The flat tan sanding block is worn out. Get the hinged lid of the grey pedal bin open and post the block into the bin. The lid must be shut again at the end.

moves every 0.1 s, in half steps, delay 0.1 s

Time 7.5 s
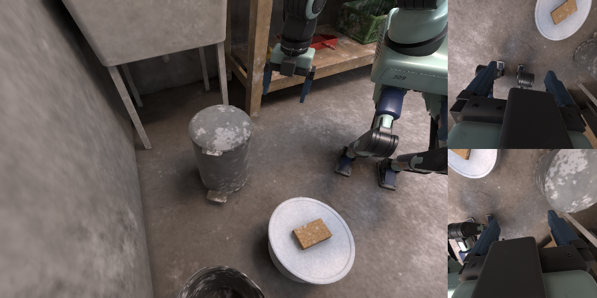C552 R540594370500600500409500540094e586486402 L621584315500600500409500541094e680488343

hold
R498492500503498505500
R496480501511496512500
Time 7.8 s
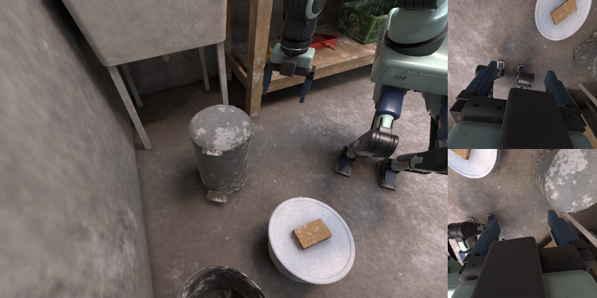C552 R540594370500600500409500540094e586486402 L621584315500600500409500541094e680488343

R492466501517492521500
R486458500524490528500
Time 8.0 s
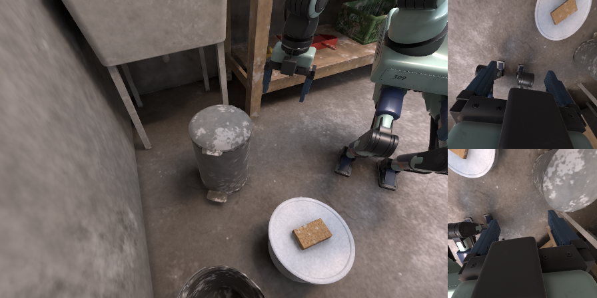C552 R539592370497600503408496539094e587485402 L621584315500600500409500540094e680488343

R476458497530488534500
R469466492531488537500
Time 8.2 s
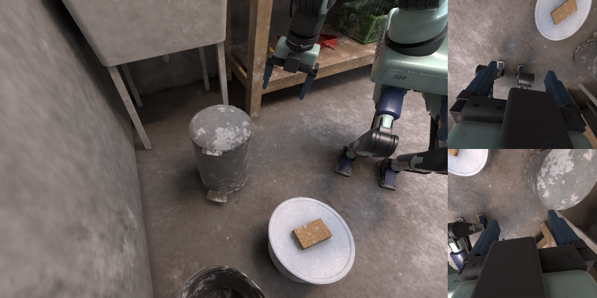C552 R538589371490599509408487536094e589484402 L621584315500600500409500540094e680488343

R458482484531488541500
R449500477531488541500
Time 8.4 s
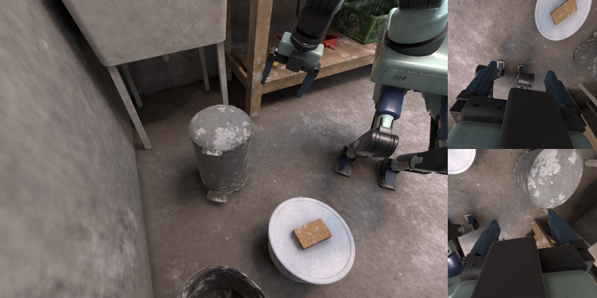C552 R536586370480597516408476532094e590483401 L621584315500600500409500540094e680488343

R438522467530488543500
R429540460530488543500
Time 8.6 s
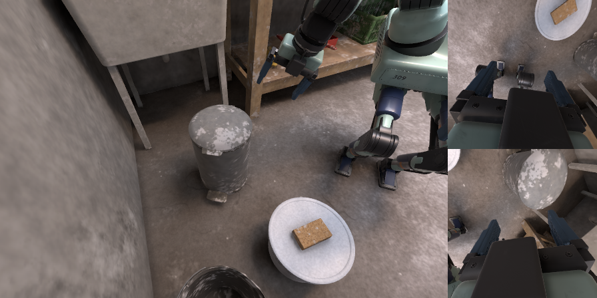C552 R533586369472594522410467528094e590484398 L621584315500600500409500540094e680488343

R419560454528488542500
R412578449526488542500
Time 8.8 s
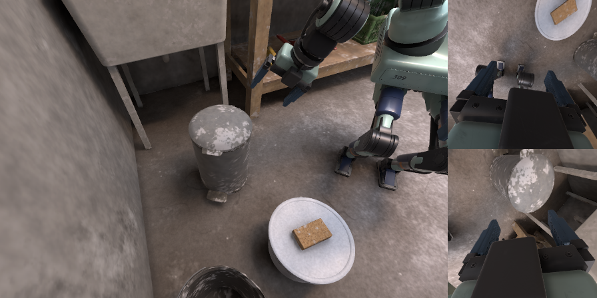C552 R528588366461588528413455522094e589488392 L621584315500600500409500540094e680488343

R408592449525488540500
R408602449521488537500
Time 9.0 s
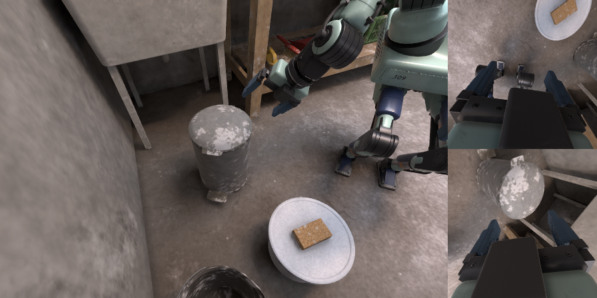C552 R520595362449579534420442514094e587495384 L621584315500600500409500540094e680488343

R410608453519490535500
R411612459516492532500
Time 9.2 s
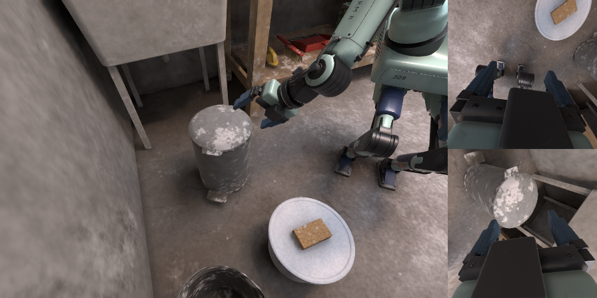C552 R513603358441571537426434508094e586505375 L621584315500600500409500540094e680488343

R412616462514492530500
R416620468510492528500
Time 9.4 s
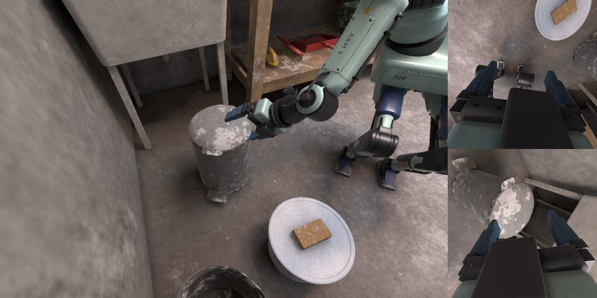C552 R508609355436566539430429505094e585517368 L621584315500600500409500540094e680488343

R421622473508492527500
R426622482506492527500
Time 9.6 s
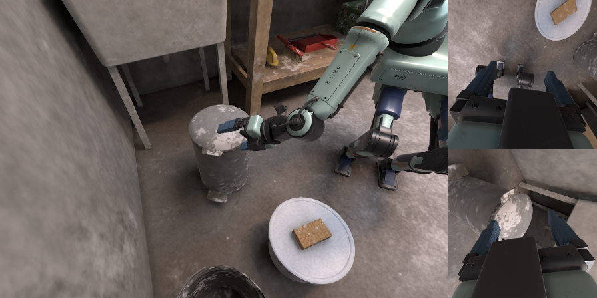C552 R499620352429558540437422500094e583531364 L621584315500600500409500540094e680488343

R436612493504492527500
R447596503503492523500
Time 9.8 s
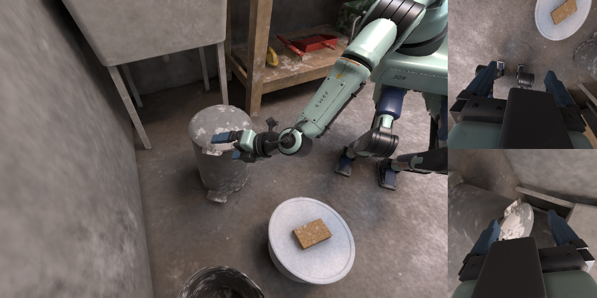C552 R494629350424552539443418498094e582546364 L621584315500600500409500540094e680488343

R462570509500494516500
hold
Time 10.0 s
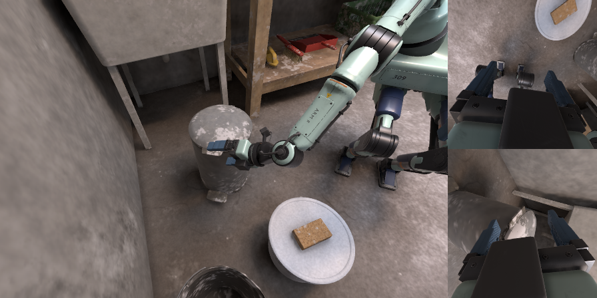C552 R490636350420547538448415496094e582561366 L621584315500600500409500540094e680488343

hold
R495506503500498502500
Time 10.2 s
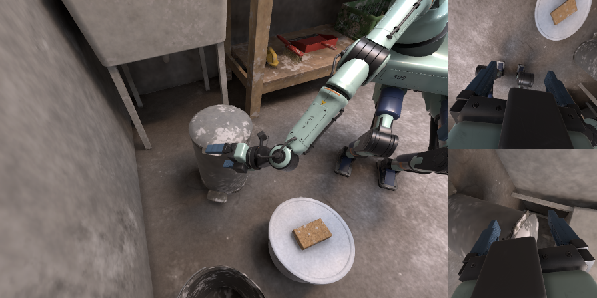C552 R488639351419545538450413496094e583570369 L621584315500600500409500540094e680488343

hold
hold
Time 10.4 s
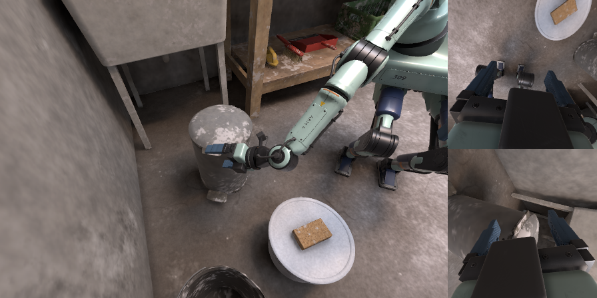C552 R488640351419545537450413495094e583571369 L621584315500600500409500540094e680488343

hold
R498500500
R487494504
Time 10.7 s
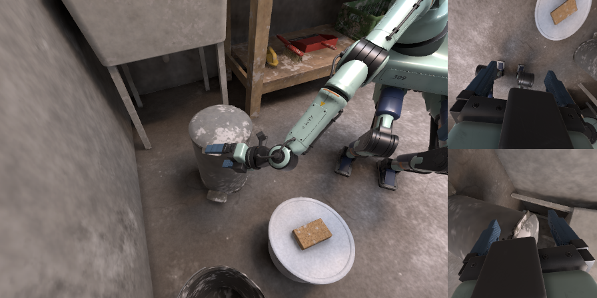C552 R488640351418544537451413495094e582571369 L621584315500600500409500540094e680488343

R474486511498502502500
R461472517498504502500
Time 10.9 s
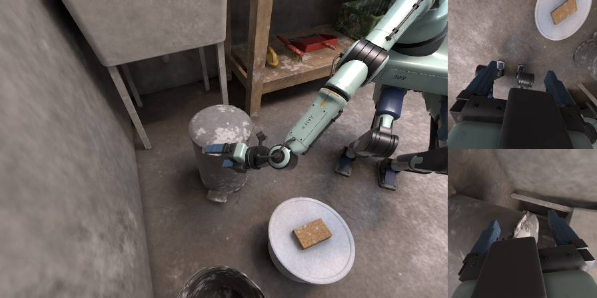C552 R487640351418544537451413495094e582571369 L621584315500600500409500540094e680488343

R457460518496506501500
R457440520496510497500
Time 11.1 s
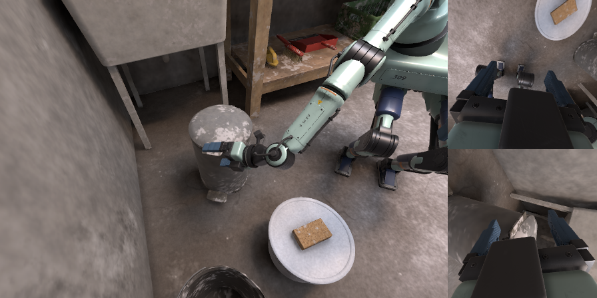C552 R485638352418544537451413496094e581572371 L621584315500600500409500540094e680488343

R459422523497512495500
R459402537499516492500
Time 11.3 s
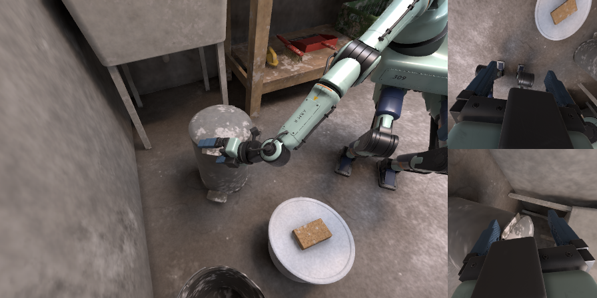C552 R482636353419544538451413497094e580572373 L621584315500600500409500540094e680488343

R459392551499518490500
R463388564502518488500
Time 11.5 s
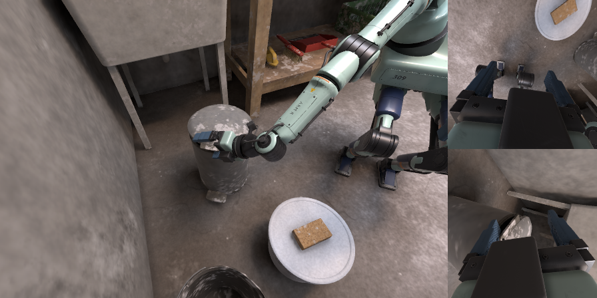C552 R479628355422547541449414501094e578568373 L621584315500600500409500540094e680488343

R468388572502518486500
R474386573502516484500
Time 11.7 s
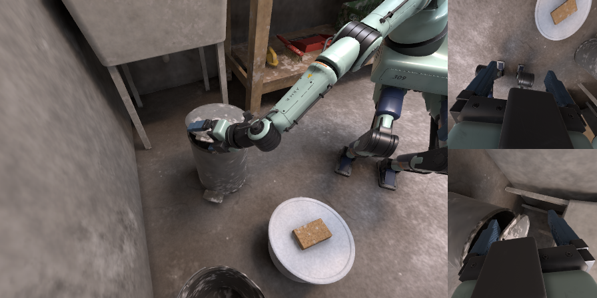C552 R476620359425549544447416504094e575560373 L621584315500600500409500540094e680488343

R477386576500516482500
R483390580499514478500
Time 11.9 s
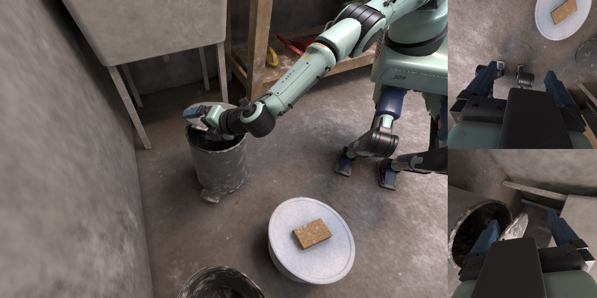C552 R474611364429552548444418507094e573551375 L621584315500600500409500540094e680488343

R488394587497512477500
R495402592495508475500
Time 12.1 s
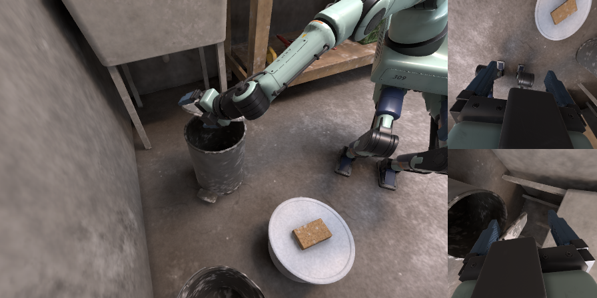C552 R473602369434556550439421509094e571543377 L621584315500600500409500540094e680488343

R505406596491504475500
R513414599491502475500
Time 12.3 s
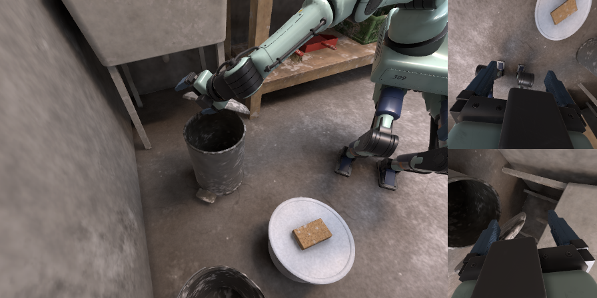C552 R472597374438560551436424511094e569534381 L621584315500600500409500540094e680488343

R518422605491502477500
R523432610491502479500
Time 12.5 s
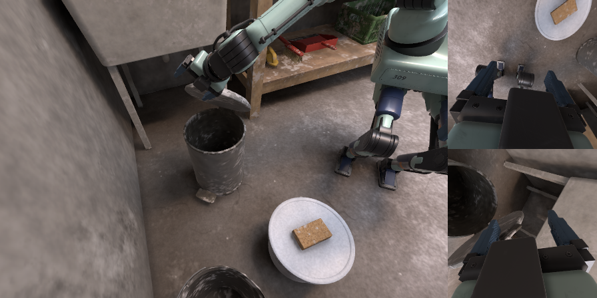C552 R473588383444566550430430514094e569524386 L621584315500600500409500540094e680488343

R528438615493502481500e513398579
R534448618496502485500
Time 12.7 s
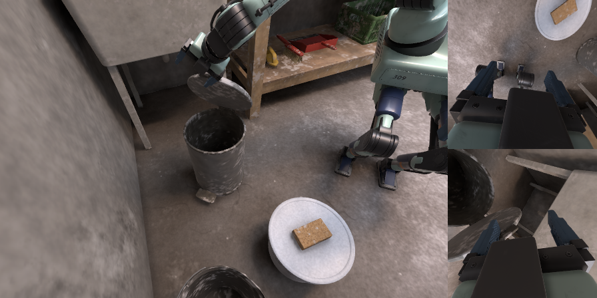C552 R474582391448570549426434516094e569515391 L621584315500600500409500540094e680488343

R536456618500504488500
R535466610501504490500
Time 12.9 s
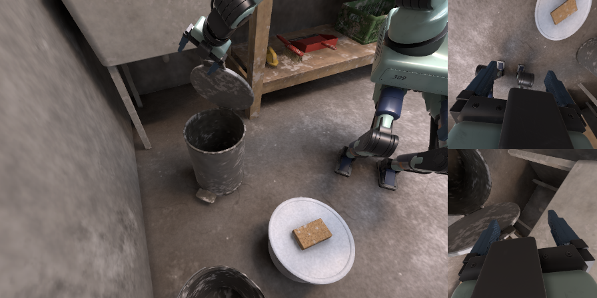C552 R476578400451573548424438518094e570508397 L621584315500600500409500540094e680488343

R531474597503506492500
R521484566503504494500
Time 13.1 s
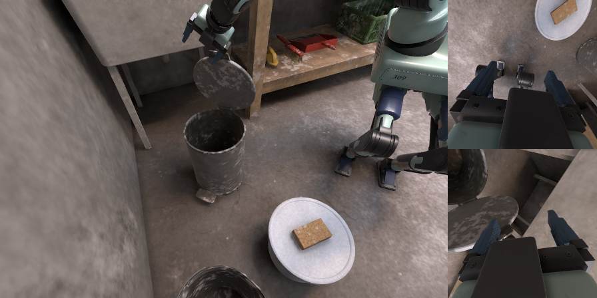C552 R479575409454574548422440518094e572502401 L621584315500600500409500540094e680488343

hold
R504498515
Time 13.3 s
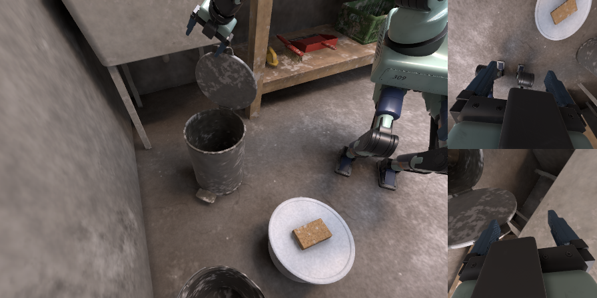C552 R481573416456575549421441519094e573499404 L621584315500600500409500540094e680488343

hold
hold
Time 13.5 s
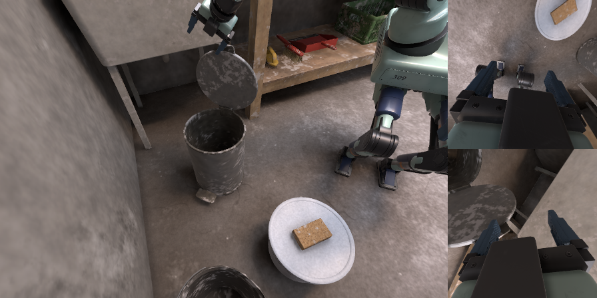C552 R482573417456575550421442519094e574498404 L621584315500600500409500540094e680488343

hold
R513520478496504499500
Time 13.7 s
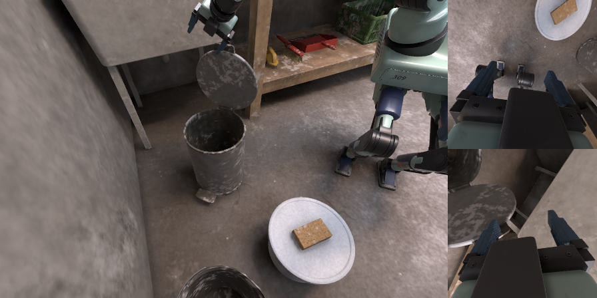C552 R482573418457575550421442519094e574498405 L621584315500600500409500541094e680488343

R524542455490508501500
R542570427484512500500
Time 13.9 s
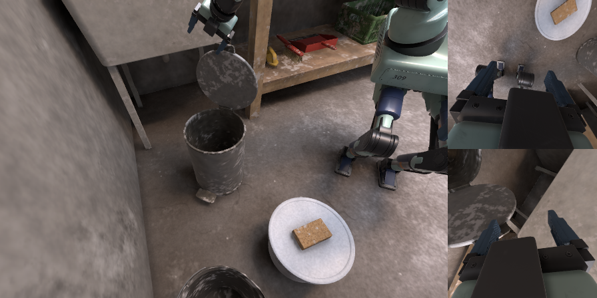C552 R482573417457575550421442519094e574498404 L621584315500600500409500540094e680488343

R551586410480514501500
R560596399478516501500
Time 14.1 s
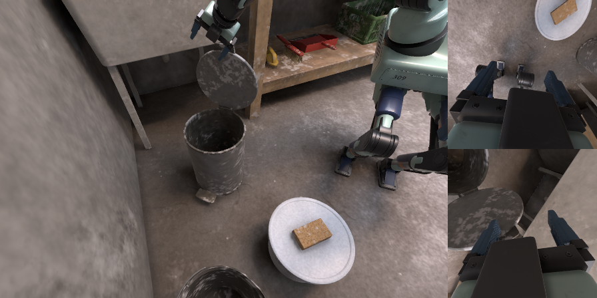C552 R485578413458577548422442523094e574499403 L621584315500600500409500540094e680488343

R565600394476516501500
R567602392476516501500
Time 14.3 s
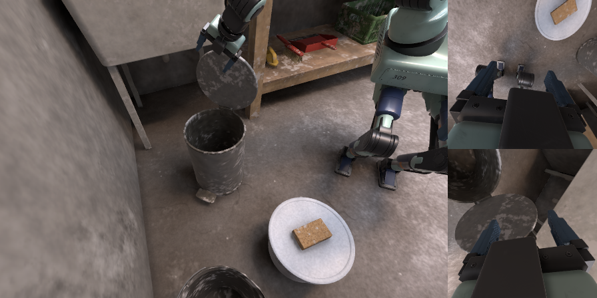C552 R489585405459579545423444530094e574500400 L621584315500600500409500540094e680488343

R570600391476516501500
R572600391476518501500
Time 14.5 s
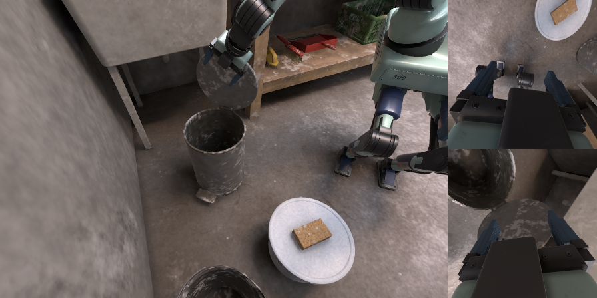C552 R494593397461582542425445537094e574502397 L621584315500600500409500540094e680488343

R574598391476518501500
R576596391476518501500
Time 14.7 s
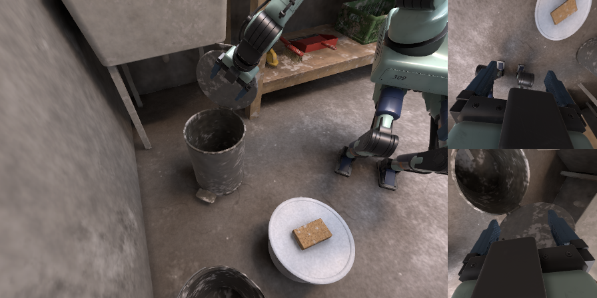C552 R499600389463584539427448543094e574505393 L621584315500600500409500540094e680488343

R576596391476516501500
R578594392474516500500
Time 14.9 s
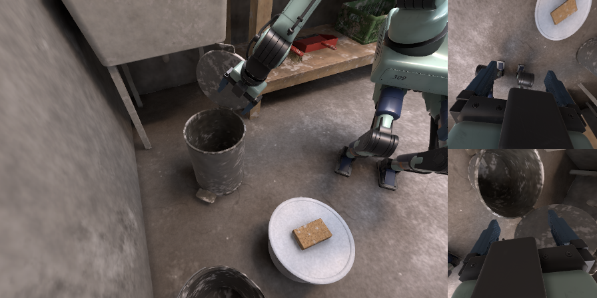C552 R505608380464587535429450550094e574508389 L621584315500600500409500540094e680488343

R578594392474518500500
R580592392474518500500e511548447
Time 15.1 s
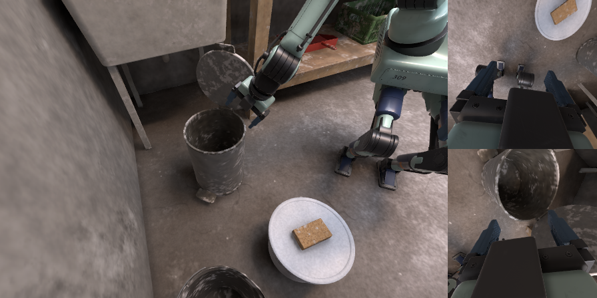C552 R510615372465589531432454556094e575511385 L621584315500600500409500540094e680488343

R582592392476518501500e516552444
R582592392475518503500e520552446
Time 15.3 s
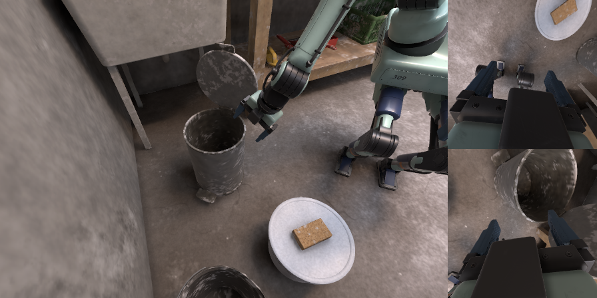C552 R516622364467591526435458563094e576514381 L621584315500600500409500540094e680488343

R584590392475518503500e527556439
R584590392473518502500
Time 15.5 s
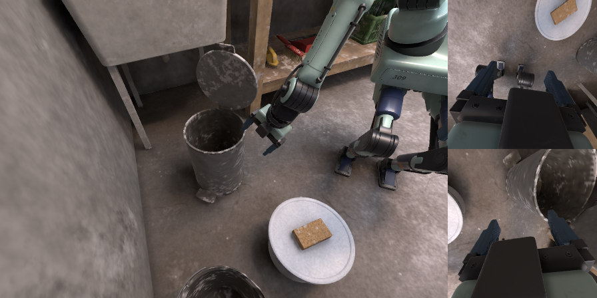C552 R522629356467592522438461568094e577518376 L621584315500600500409500540094e680488343

R584588392474516500500
R585588395474516500500
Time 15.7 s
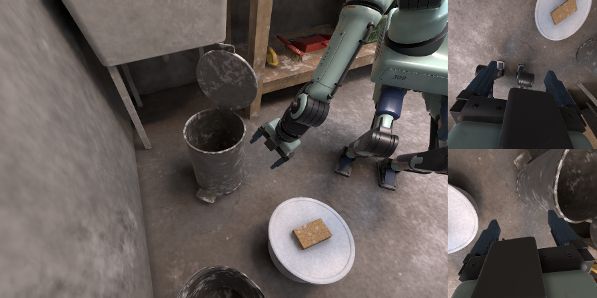C552 R529636347467593518442466574094e579523372 L621584315500600500409500540094e680488343

R585588395474516500500
R590586393474518500500
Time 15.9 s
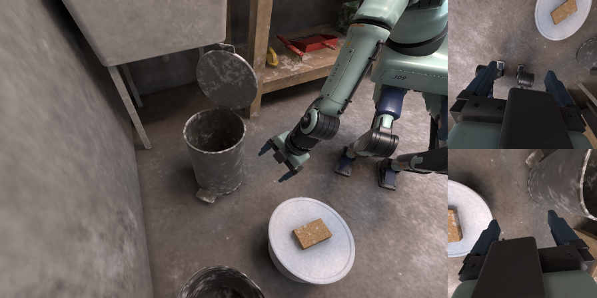C552 R535643339468594513445471578094e582528367 L621584315500600500409500540094e680488343

R590586393472518500500
R590584393472518498500
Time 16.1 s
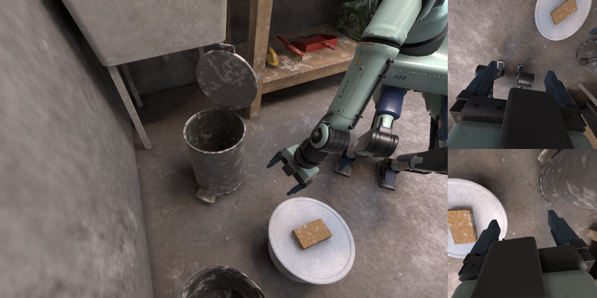C552 R541650331468595508449476583094e585533362 L621584315500600500409500540094e680488343

R590584393472516498500
R587580395474516496500
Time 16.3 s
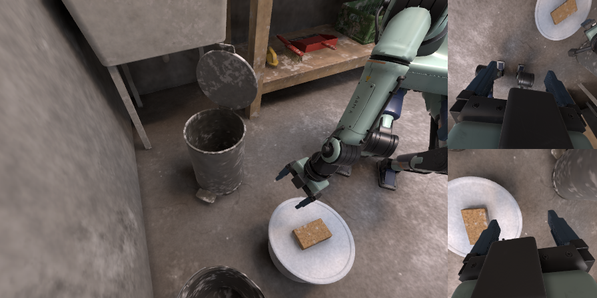C552 R548656323469595502453482587094e590539358 L621584315500600500409500540094e680488343

R583576398476516497500
R573564409478514495500
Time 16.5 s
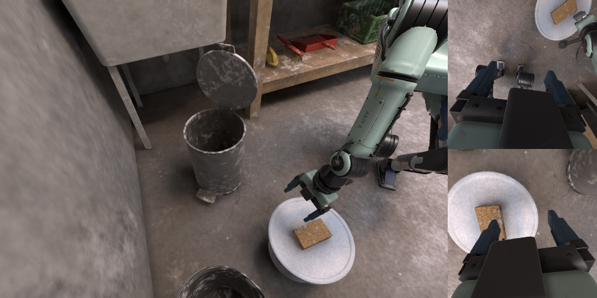C552 R555662315469595497457489590094e594546355 L621584315500600500409500540094e680488343

R559552425482510496500
R539534451488506496500
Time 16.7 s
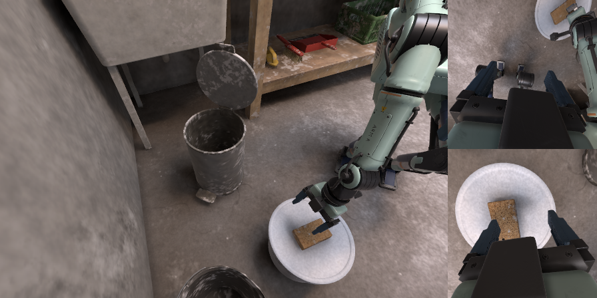C552 R561668307470595493461494592094e598553353 L621584315500600500409500540094e680488343

hold
R508508489
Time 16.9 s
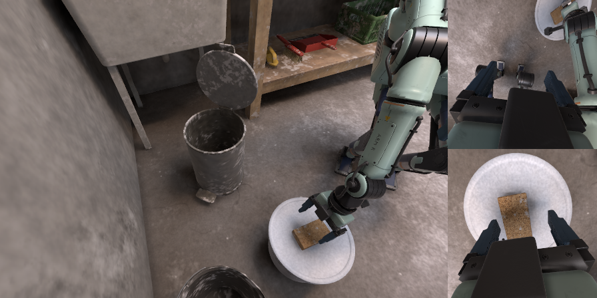C552 R565671302471595490463499593094e601558352 L621584315500600500409500540094e680488343

R503502496498500500500
hold
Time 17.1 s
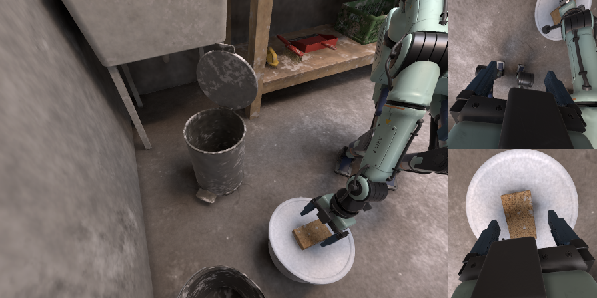C552 R566672301471595489463499593094e601559352 L621584315500600500409500540094e680488343

hold
hold
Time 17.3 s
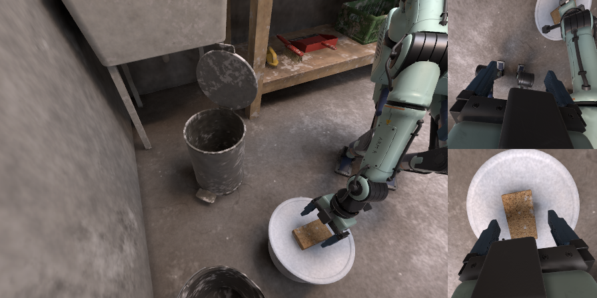C552 R566672301471595489463500593094e601559352 L621584315500600500409500540094e680488343

R500514498
R501528496498502502500
R503542494497502504500
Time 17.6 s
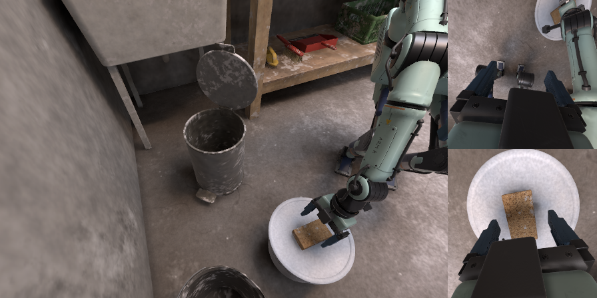C552 R566672301471595488463500593094e601559352 L621584315500600500409500540094e680488343

R505546495
R505542495
